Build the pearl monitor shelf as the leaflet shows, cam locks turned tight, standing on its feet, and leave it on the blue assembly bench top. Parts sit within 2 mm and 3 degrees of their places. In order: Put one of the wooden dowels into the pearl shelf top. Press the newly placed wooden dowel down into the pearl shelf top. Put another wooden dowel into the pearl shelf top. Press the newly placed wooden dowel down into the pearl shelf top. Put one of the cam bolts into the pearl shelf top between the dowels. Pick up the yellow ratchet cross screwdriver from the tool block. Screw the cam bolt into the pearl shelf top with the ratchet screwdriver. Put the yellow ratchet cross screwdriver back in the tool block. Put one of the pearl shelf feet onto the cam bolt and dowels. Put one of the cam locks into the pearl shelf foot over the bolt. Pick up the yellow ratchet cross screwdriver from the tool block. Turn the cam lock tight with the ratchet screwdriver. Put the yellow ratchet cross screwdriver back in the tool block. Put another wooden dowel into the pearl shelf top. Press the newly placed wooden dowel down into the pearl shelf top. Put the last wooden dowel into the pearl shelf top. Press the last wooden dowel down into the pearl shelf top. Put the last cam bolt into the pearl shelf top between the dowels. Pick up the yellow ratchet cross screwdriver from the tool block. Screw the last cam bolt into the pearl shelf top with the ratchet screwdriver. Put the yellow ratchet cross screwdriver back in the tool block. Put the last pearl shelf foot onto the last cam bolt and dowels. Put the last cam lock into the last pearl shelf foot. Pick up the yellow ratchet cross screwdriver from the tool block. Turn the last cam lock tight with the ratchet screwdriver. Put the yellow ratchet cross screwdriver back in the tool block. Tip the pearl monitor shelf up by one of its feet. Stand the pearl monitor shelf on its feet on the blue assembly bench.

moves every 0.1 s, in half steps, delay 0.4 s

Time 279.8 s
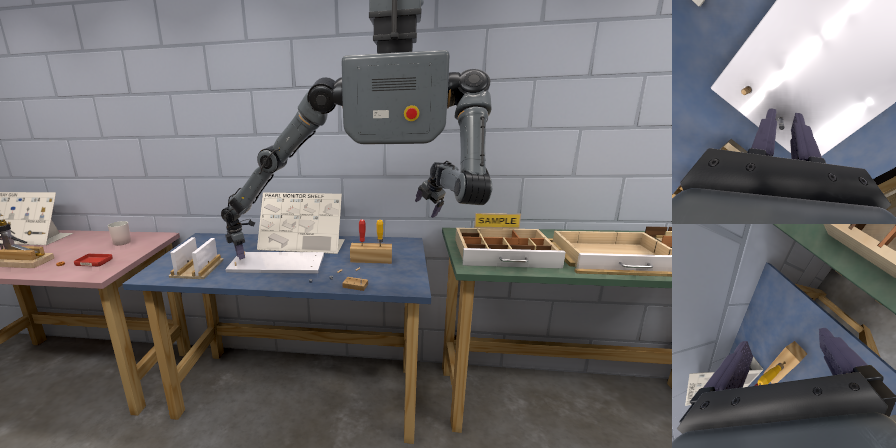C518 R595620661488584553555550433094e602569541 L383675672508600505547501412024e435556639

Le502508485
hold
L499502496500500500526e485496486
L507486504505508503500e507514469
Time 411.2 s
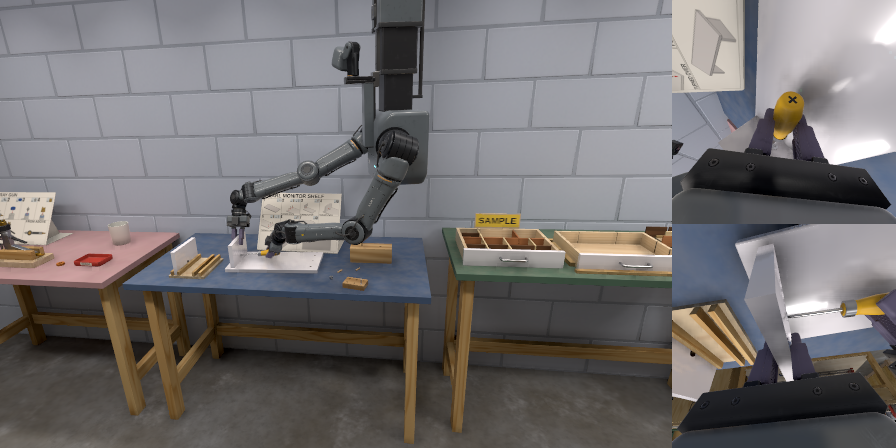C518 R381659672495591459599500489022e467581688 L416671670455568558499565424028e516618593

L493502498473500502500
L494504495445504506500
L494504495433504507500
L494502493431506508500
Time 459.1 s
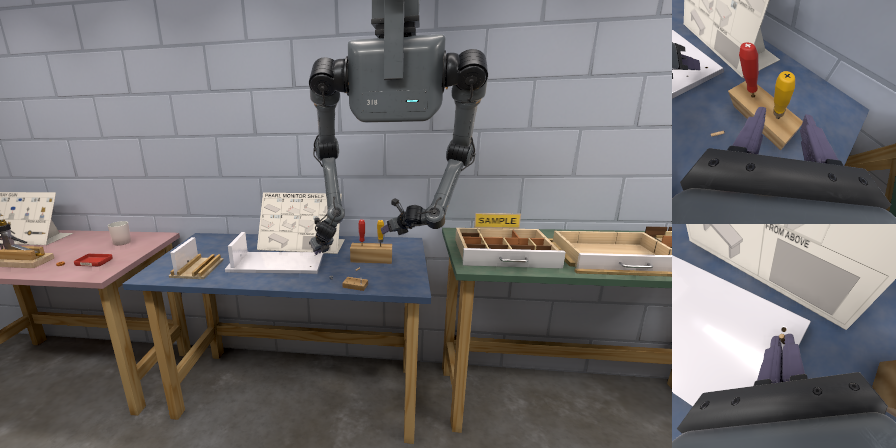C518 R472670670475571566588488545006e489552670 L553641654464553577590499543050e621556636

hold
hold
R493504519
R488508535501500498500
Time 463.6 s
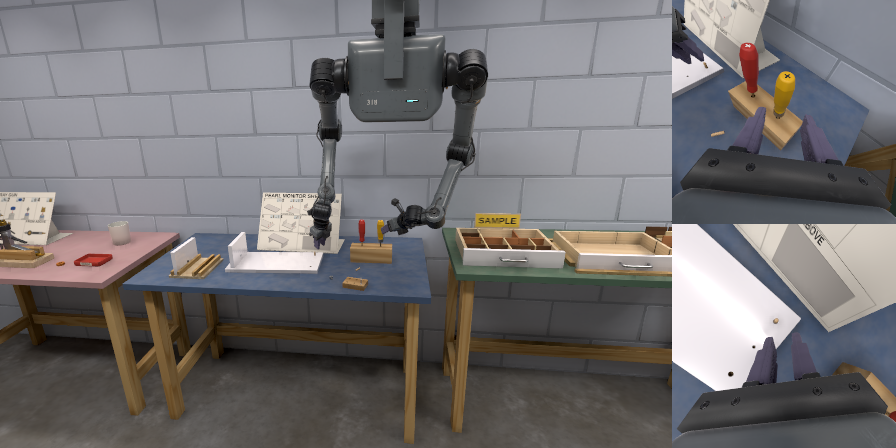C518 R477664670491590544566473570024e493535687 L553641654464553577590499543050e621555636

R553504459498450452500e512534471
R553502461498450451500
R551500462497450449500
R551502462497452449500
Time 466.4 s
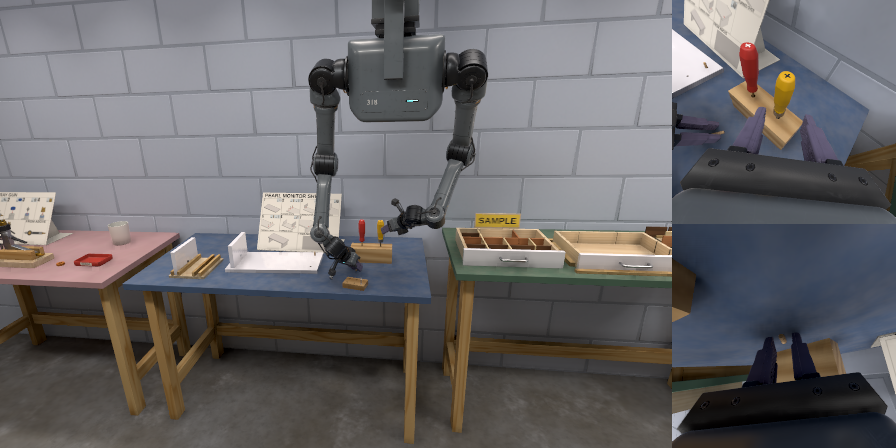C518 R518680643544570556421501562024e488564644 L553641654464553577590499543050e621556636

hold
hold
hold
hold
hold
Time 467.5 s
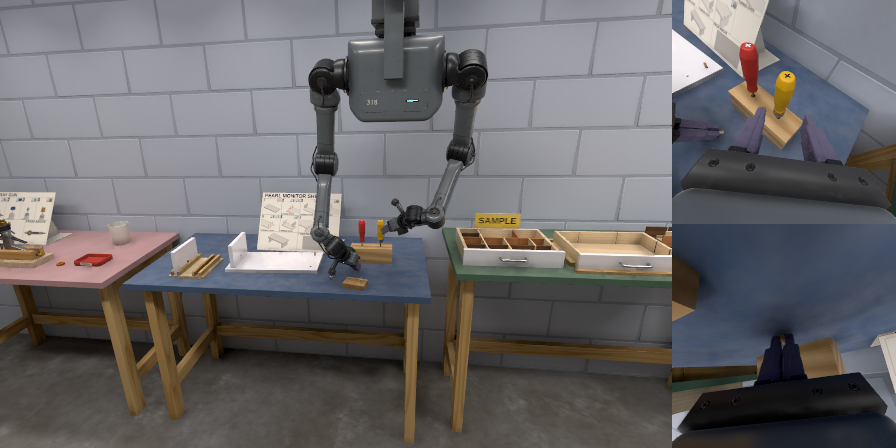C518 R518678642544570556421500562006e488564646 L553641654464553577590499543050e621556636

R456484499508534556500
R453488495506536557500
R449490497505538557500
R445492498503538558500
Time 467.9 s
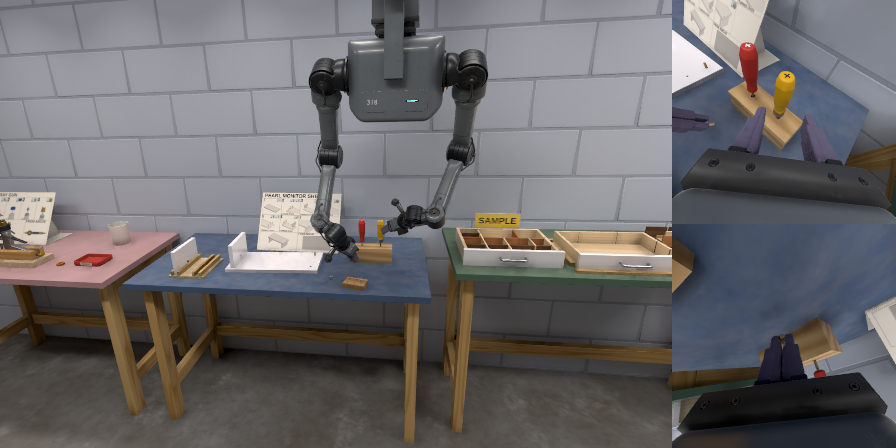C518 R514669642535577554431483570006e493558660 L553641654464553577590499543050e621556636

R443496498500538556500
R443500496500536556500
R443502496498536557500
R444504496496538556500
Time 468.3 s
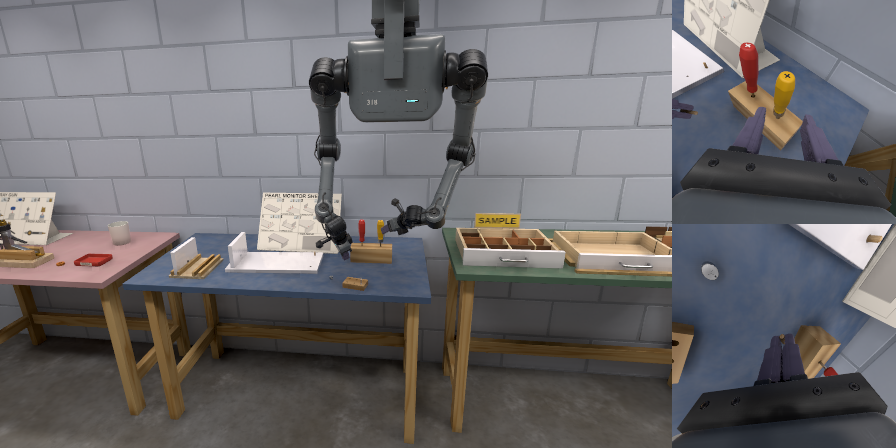C518 R504666641515584552466455583006e490552669 L553641654464553577590499543050e621556636

R445508498494538556500
R447512497492536557500
R449512497491534555500
R454512499489534555500
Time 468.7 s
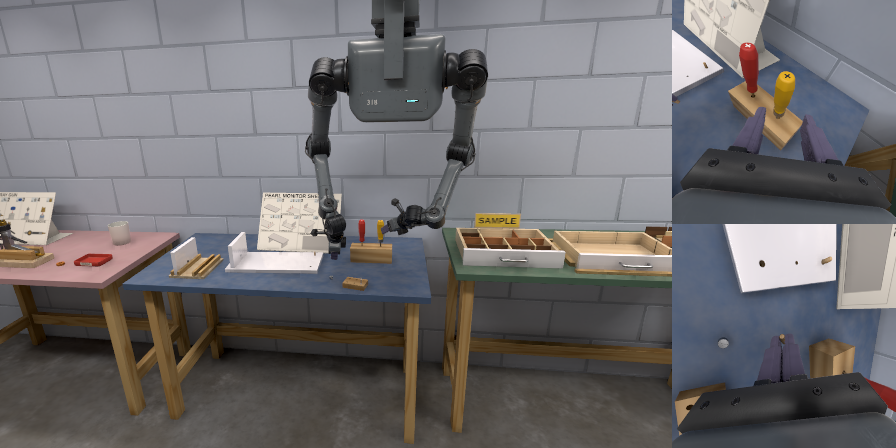C518 R491666641492586551512450586006e479550670 L553641654464553577590499543050e621556636

R464514498490530549500
R470512498490524543500
R480508497493518531500
R487504500496510520500
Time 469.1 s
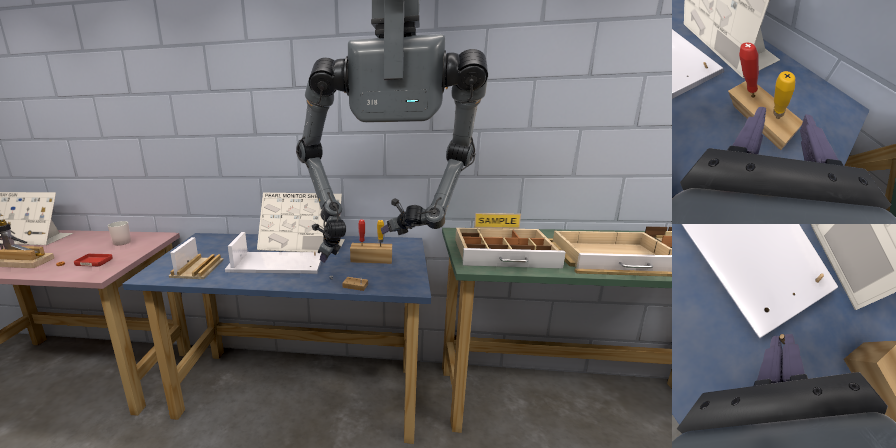C518 R479668641471580552554470578006e470553663 L553641654464553577590499543050e621556636

R496502499498504509500
R500502500499502502500
hold
hold
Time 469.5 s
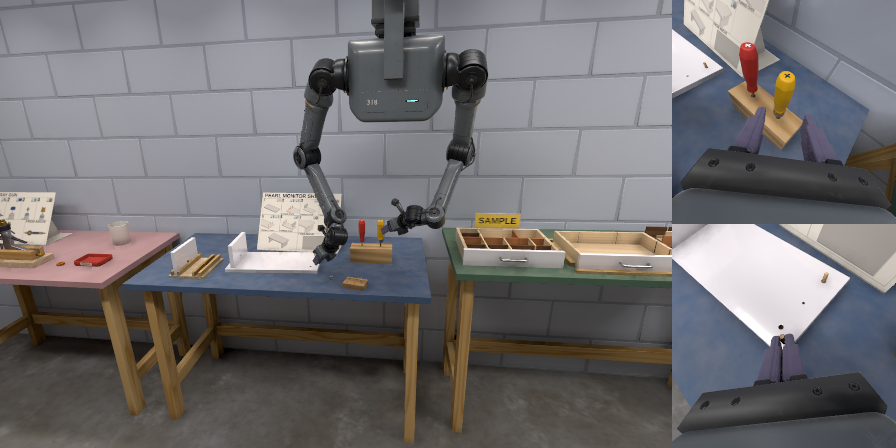C518 R472670640456572553574496567006e469557654 L553641654464553577590499543050e621556636

R488502514
R476506526
R477510528
R485512519
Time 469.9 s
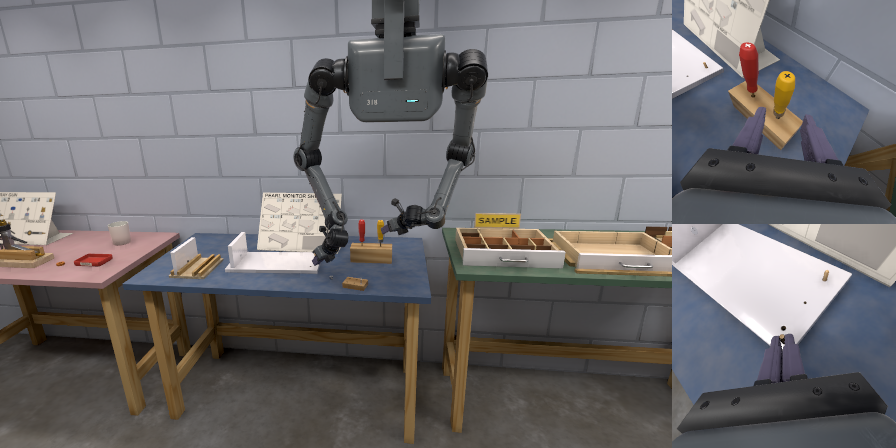C518 R472671640454571553576500565006e469558652 L553641654464553577590499543050e621556636

R492514509
R497514505502500499500
R500514500
R500514500500500500510
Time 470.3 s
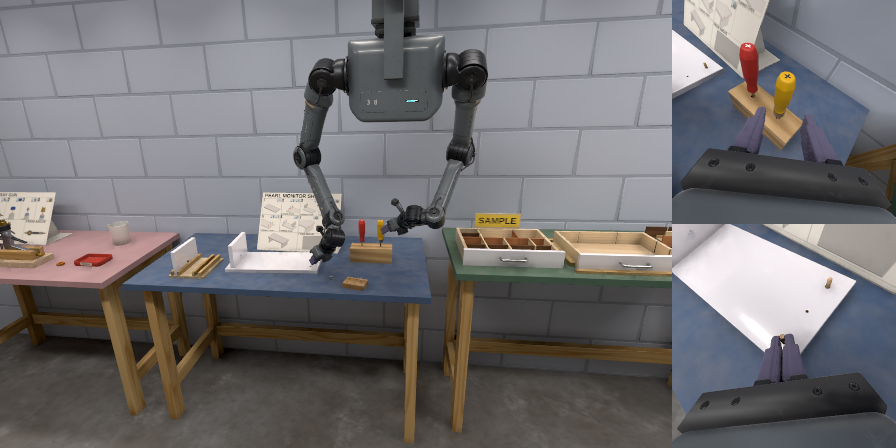C518 R468672645454571554576500565006e469557655 L553641655464553577590499543050e621556636

R500506500
hold
R500500500
hold
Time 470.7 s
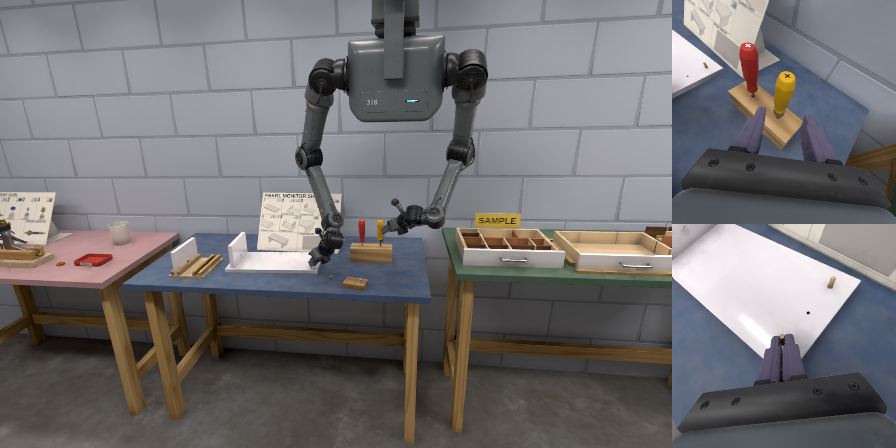C518 R467675646454570554576500565006e471558653 L553641654464553577590499543050e621556636

hold
hold
hold
R500480500
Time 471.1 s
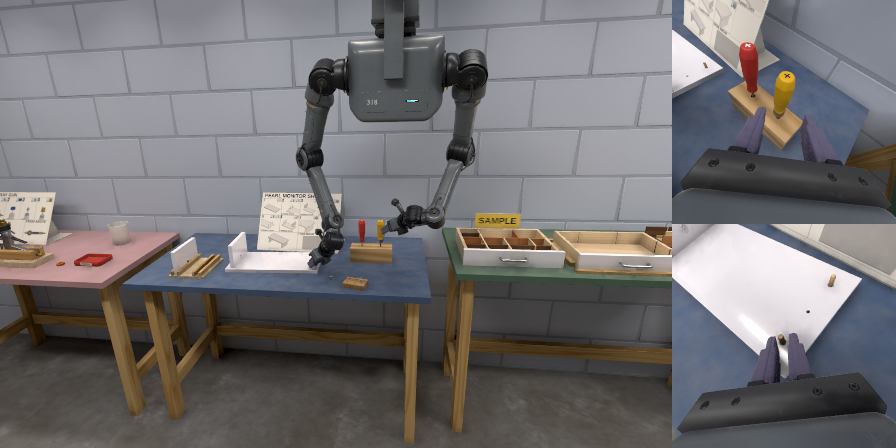C518 R467676646454570554576500565016e471558653 L553641655464553577590499543050e621556636

R498462501497500497500
R485464507488500489500
R475478507480500481500e482452572
R475492507480500483500
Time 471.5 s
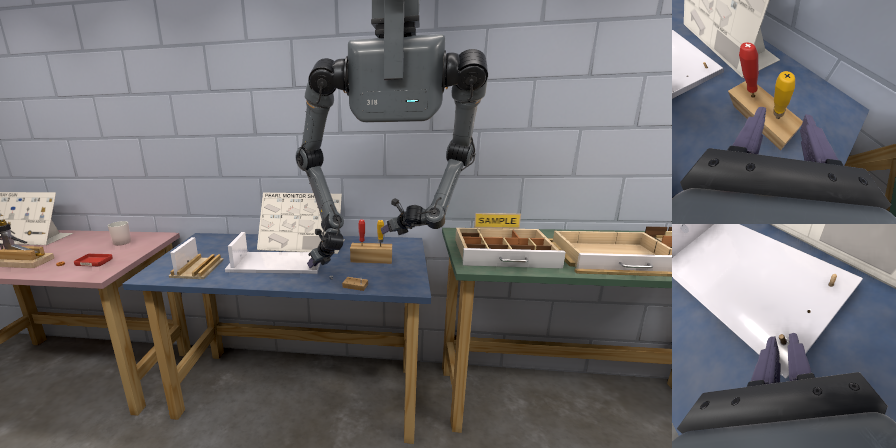C518 R467675646454571554576500565016e471558653 L553641654464553577590499543050e621556636

R482504503484500488500
R491512498489500493500
R496514501
R501514502
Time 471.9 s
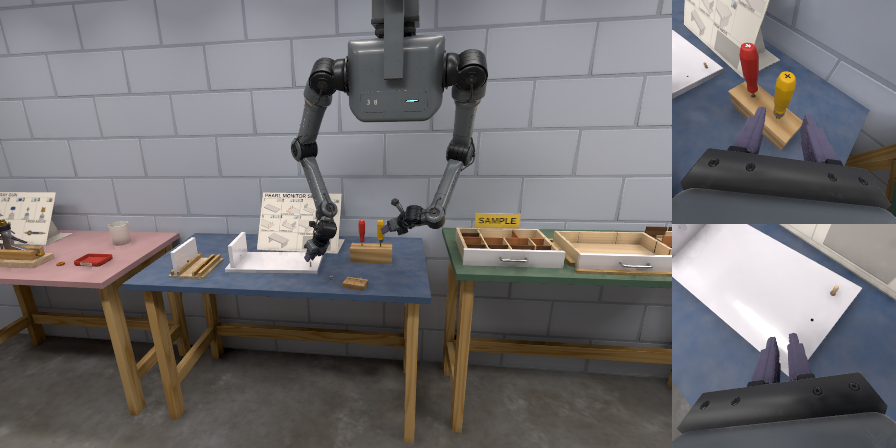C518 R463669647461580546576499565016e466551664 L553641655464553577590499543050e621556636

R500514500
R500518500
R500518500
hold
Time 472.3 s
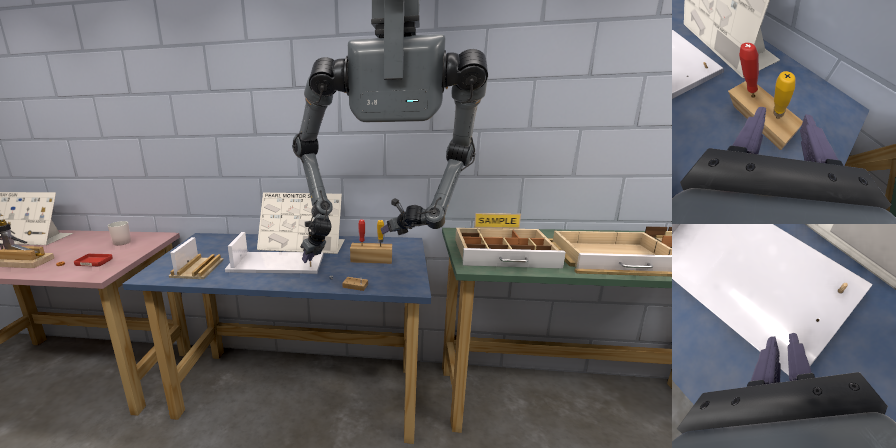C518 R462671647465584541576500565016e467548669 L553641654464553577590499543050e621556636

R500514500
hold
hold
R502488499
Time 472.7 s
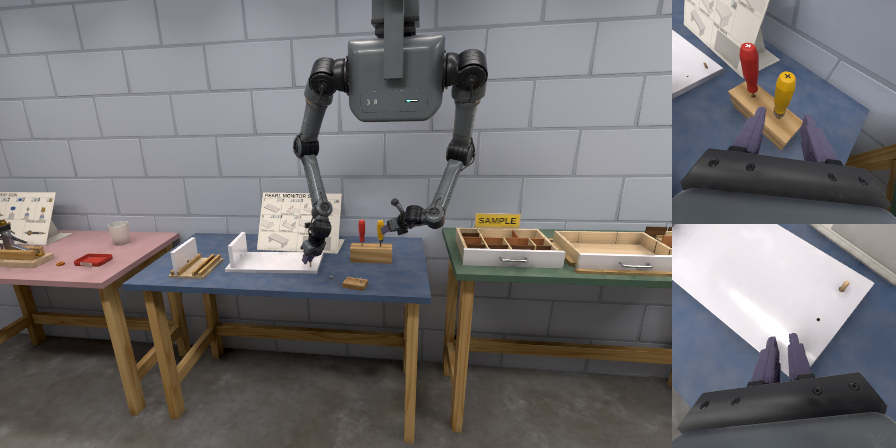C518 R462672647465584542576499565017e468549668 L553641655464553577590499543050e621555636

R505464496496498501507
R520452484491494492500
R542460465485488479500
R568480442478478469500
R587496428475472464500
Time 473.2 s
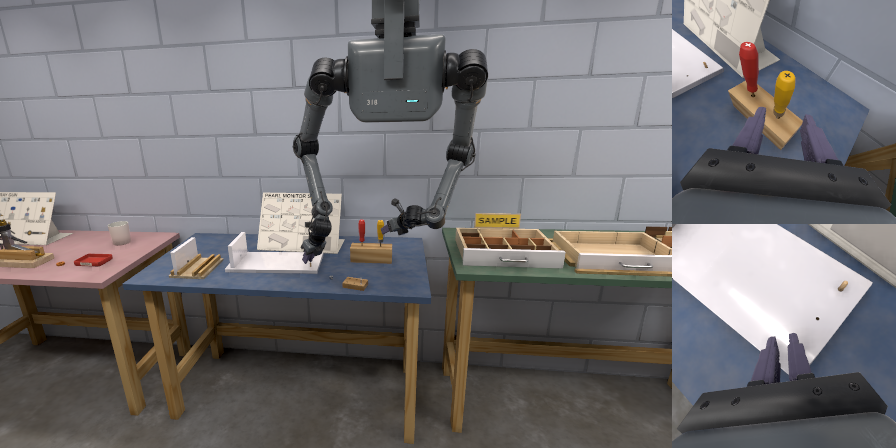C518 R462670647465584541576500565016e467548669 L553641654464553577590499543050e621556636

R594502422475470464500e514502506
R594502422476470470500e513512494
R594502424480470475500
R592502424484468480500
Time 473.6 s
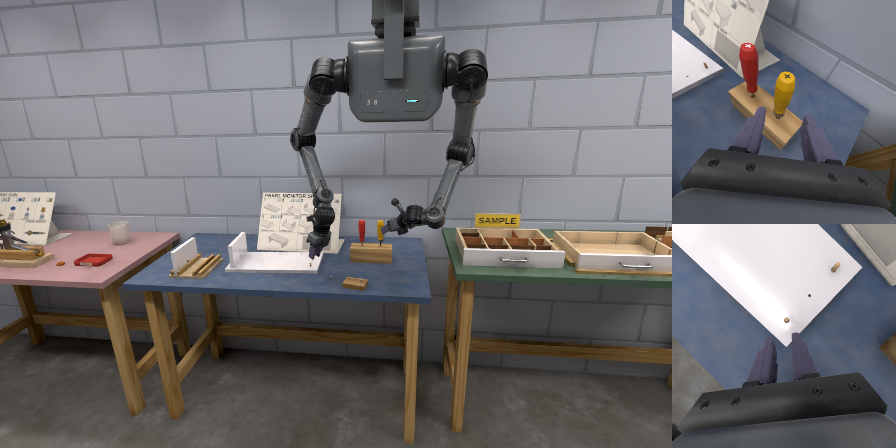C518 R473663637477594526566496575024e464542675 L553641655464553577590499543050e621556636

R590500425487468485500
R587500428490468488500
R581500434494470493500
R571500443497474497500
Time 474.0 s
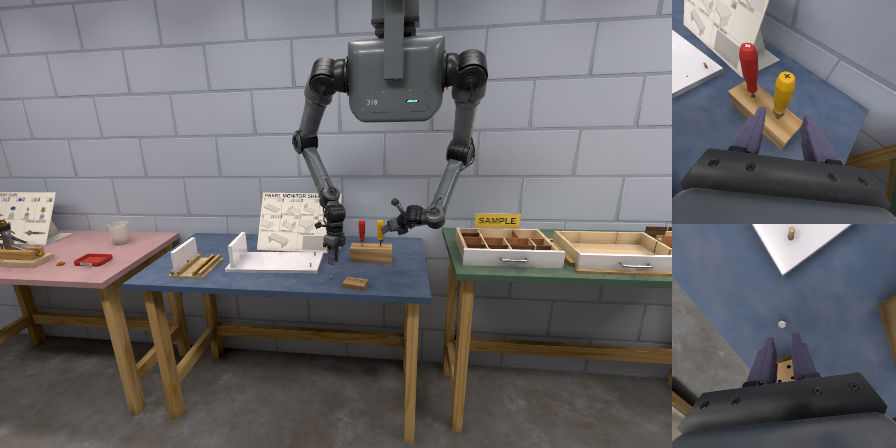C518 R494663620494600506546497589024e466544674 L553641655464553577590499543050e621556636

R552500457498482501500
R534500473500488500500
R515500487
hold
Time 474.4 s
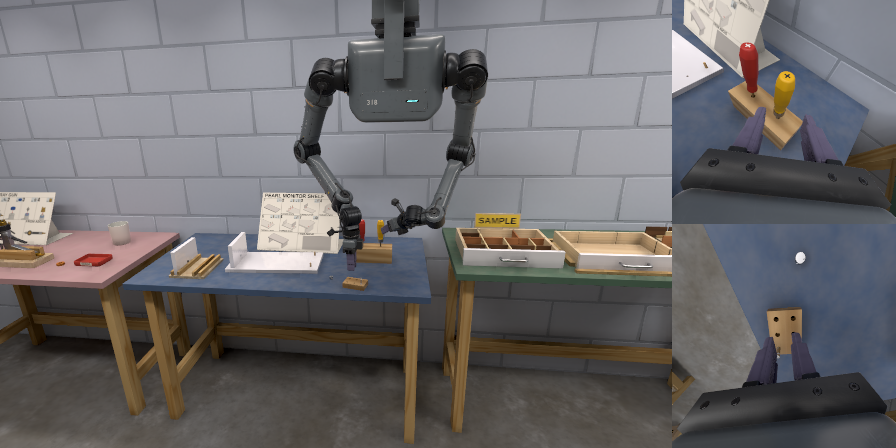C518 R512663605500600499524501597024e468552663 L553641654464553577590499543050e621556636

hold
R501516502
R502532501501500502500
R504540499
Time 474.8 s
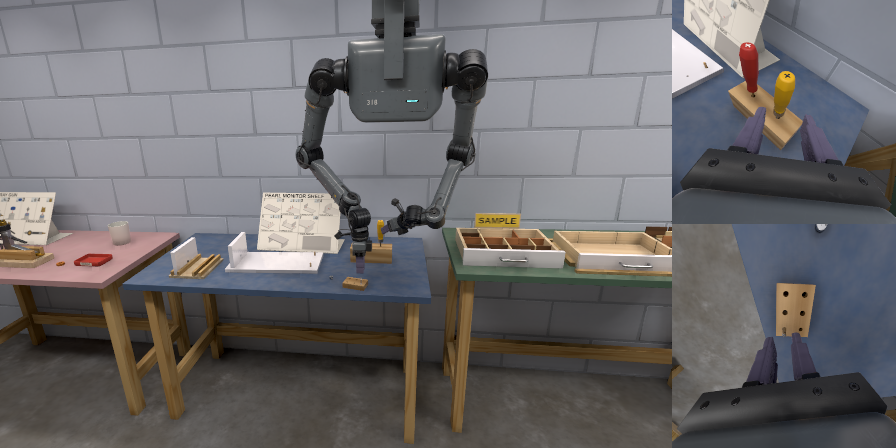C518 R519663599500600499516501599024e471557657 L553641654464553577590499543050e621556636

R501540498
R500534500
R500524500
hold
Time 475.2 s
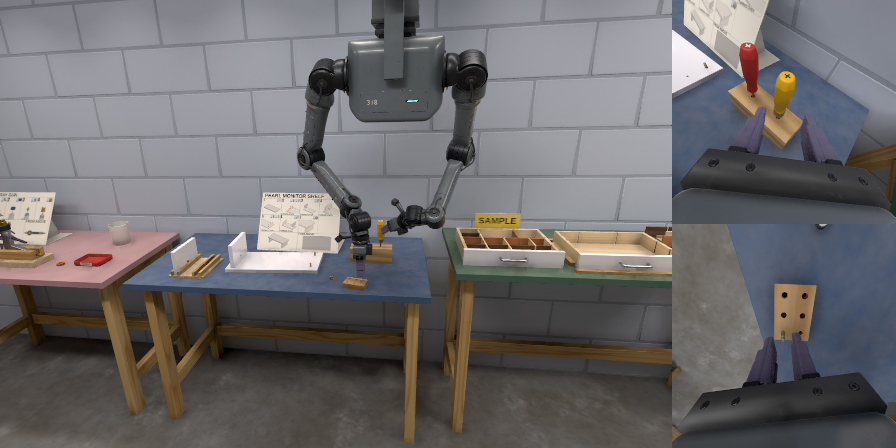C518 R519668599500600499516501599024e473558655 L553641654464553577590499543050e621556636

hold
R498500501502498499476
Re507500504
R500500500500500500500
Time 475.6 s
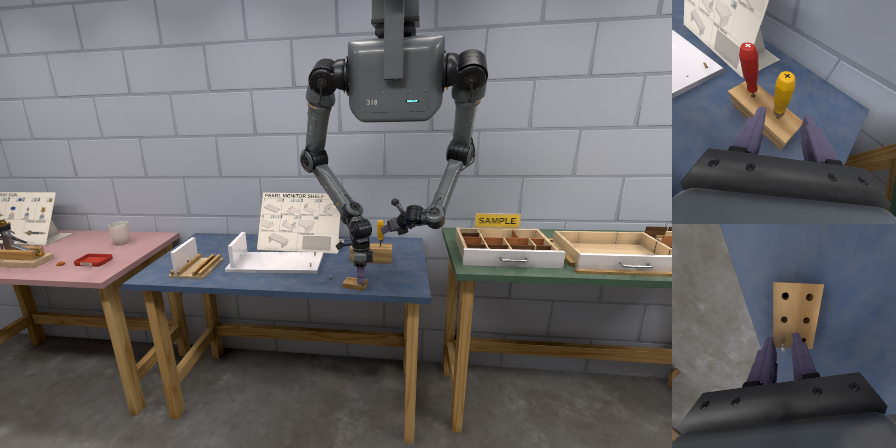C518 R519675599500600499517501599024e476560652 L553641654464553577590499543050e621556636

hold
hold
hold
hold
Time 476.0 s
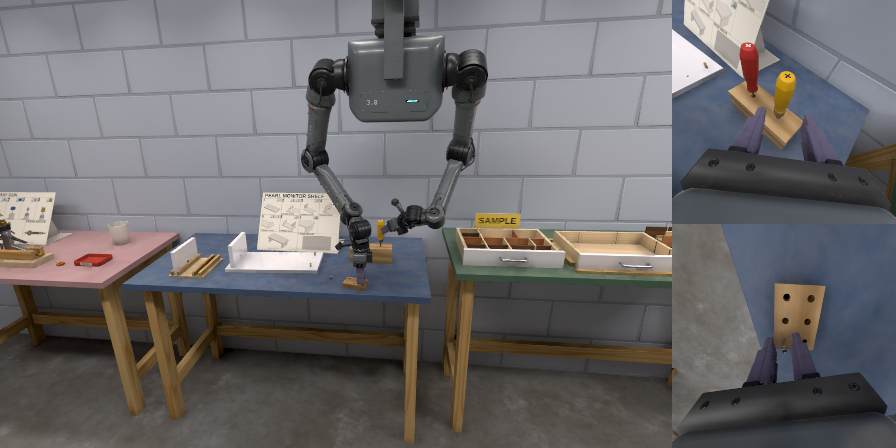C518 R519675599500600500516500599024e477560652 L553641654464553577590499543050e621556636

hold
hold
hold
R500480500 L504500486493496496500
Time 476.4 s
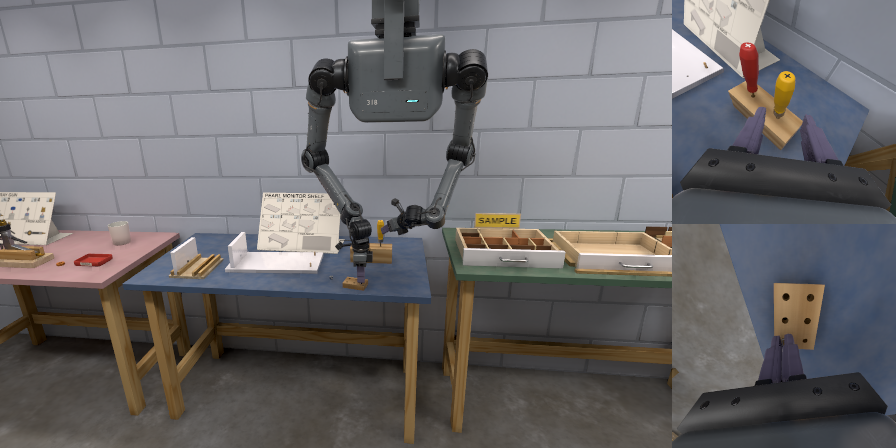C518 R519675599500600500516500599005e477560653 L553641654464553577590499543050e621556636

R500458500 L512500469483492491500
R493442511502494499500 L520500448470486482500
R483438526504484499500 L530498424460480477500
R458466554506464498500 L537494401457474475500
R439498581507446496500 L543494385455470476500
R428510593507438496500 L545498380456470480500
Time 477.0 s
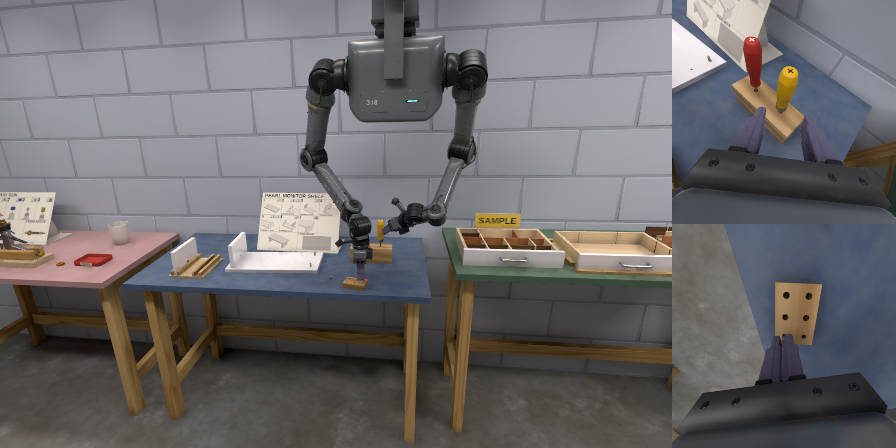C518 R519670599500600500516500599005e475559654 L554641651464559572589499546050e624554639

R426512595507436494500 L547500379459472483500
R428512593505436494500 L549500377464472484500
R426512593503436495500 L549502377467472487500
R428512593499436496500 L549506379467474489500e531500478
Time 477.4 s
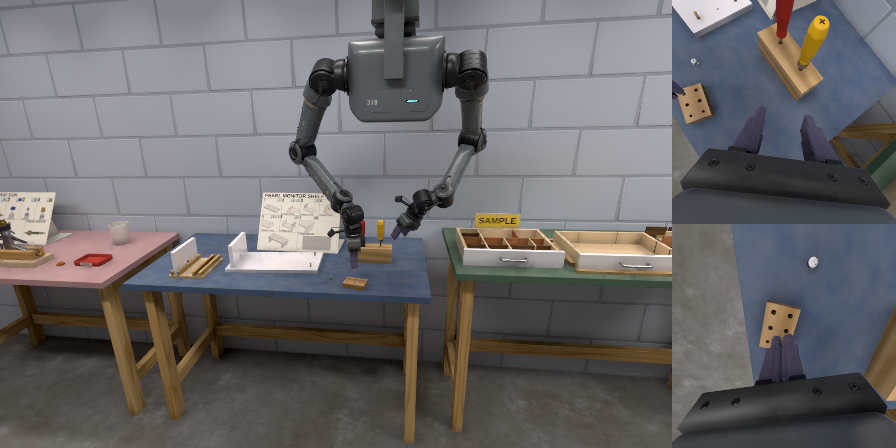C518 R511662610501600504490496599005e462552661 L562640630466584543579500562050e637544647

R427512591496436495500e451458496 L549506379470474490500e522506477
R424512589494436495500 L551508378472474492500e510510478
R426510589493438498500 L549510379475474493500e502516479
R434510580494442500500 L548512381475474495500e496520478
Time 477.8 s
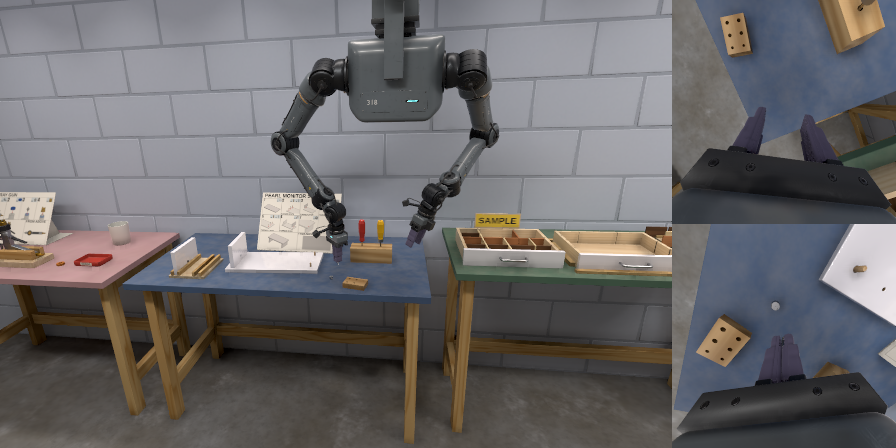C518 R494665631501600508444494582005e444542660 L572640604471595512565510576050e648540645

R443510569494450500500 L549514383476474497500e491524476
R457506551494462500500 L549516385478474496500e488526472
R472504533494476502500 L549518385480474497500e484530467
R488502516498488501500 L547520386481474499500
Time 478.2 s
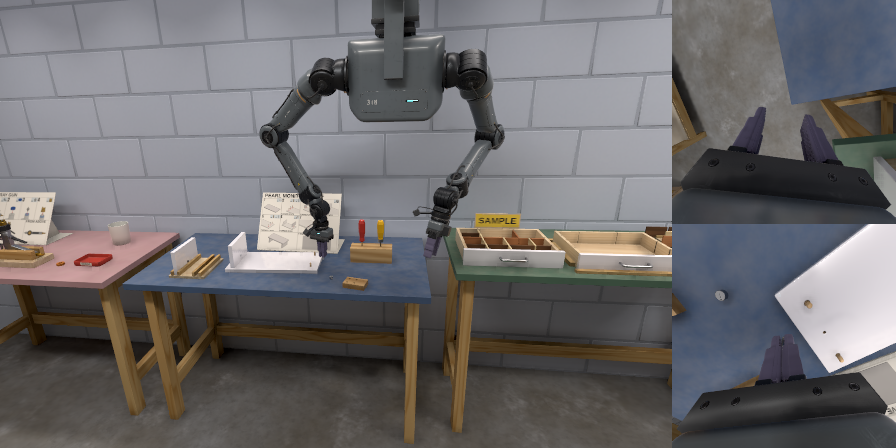C518 R478668652501600505411499546005e435533659 L583642577477596487550523583050e650542640

L548522389481474499500
L544522397484474501500
R500500500 L540522409486474502500
L530518433490478501500e481524466
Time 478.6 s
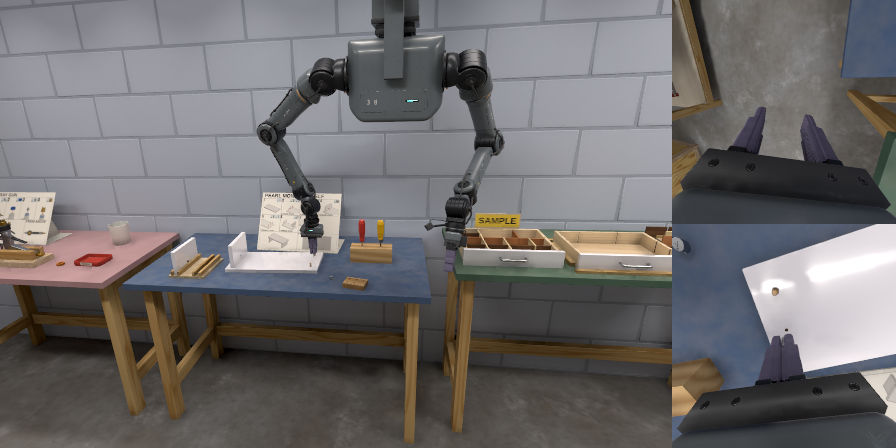C518 R468669663500600500402500518005e434531660 L593646552483593467534536587050e647548633

L518514457492486502500
L510506478496494501500
hold
L500500500
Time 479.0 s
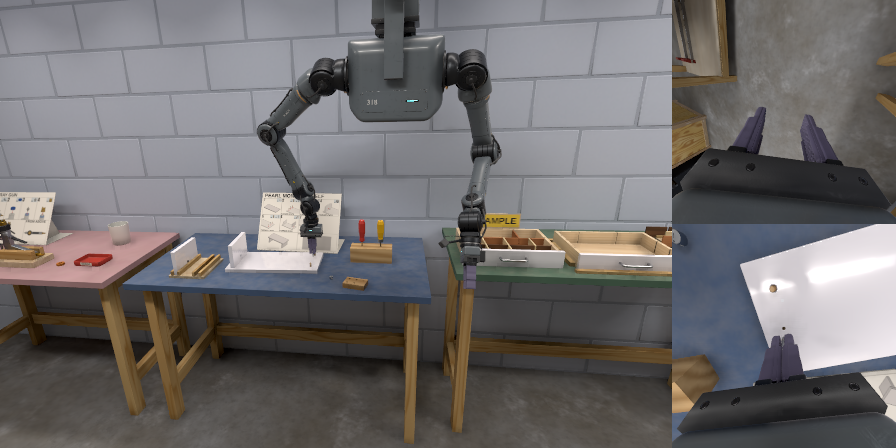C518 R468669664500600500401500516005e434531660 L603651528491588453516547587050e641556625

hold
R499502498
R498508494498500501500
R497514489
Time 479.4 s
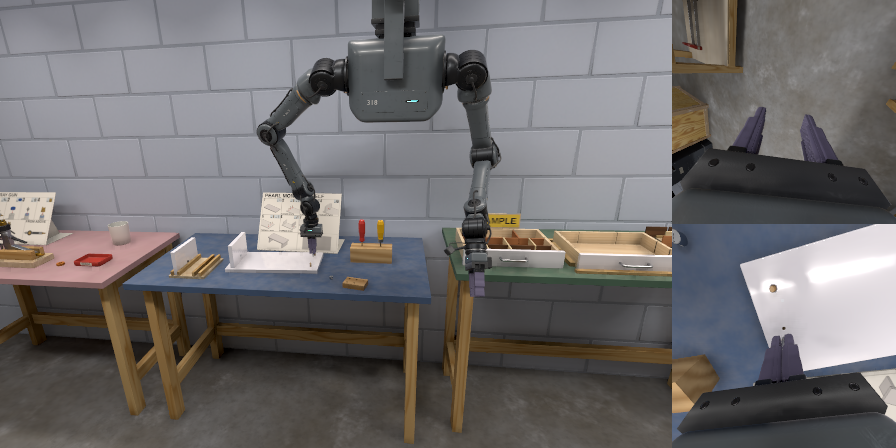C518 R468669664500600500401500516005e433531660 L605652522493586450509550586050e639558621

R500516492
R499514496
R499512498
R499510498
hold
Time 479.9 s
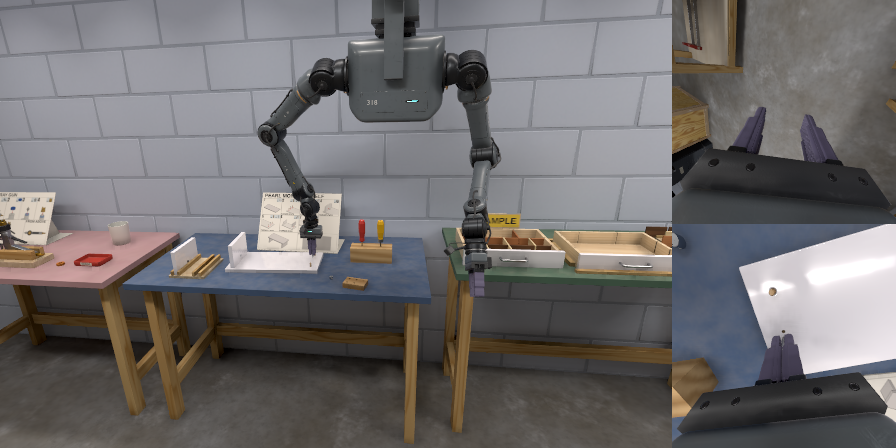C518 R468671663500600499401500516005e434532659 L605652523493586450509550586050e639558621

R500502500
hold
hold
hold
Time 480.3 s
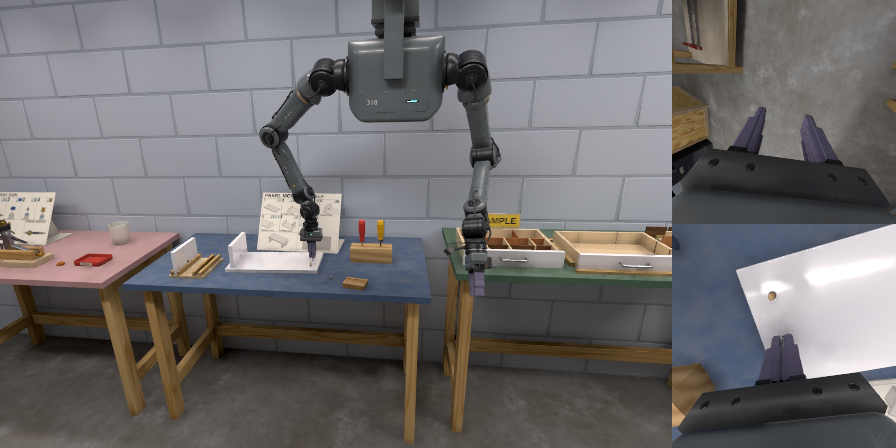C518 R468674662500600500401500516005e436534659 L605652523493586450509550586050e639558621

R500502500
R500504500500522500500
R500504500500558500500
R500504500500584500500
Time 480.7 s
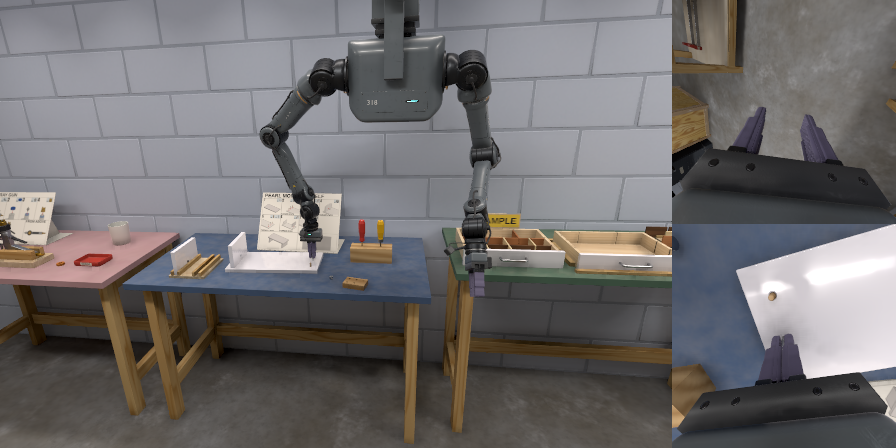C518 R468674662500600499401500516005e436534659 L605652523493586450509550586050e639558621

R500504500500592500500
R500504500502594499500
R502504499502594499500
R502504499500594500500
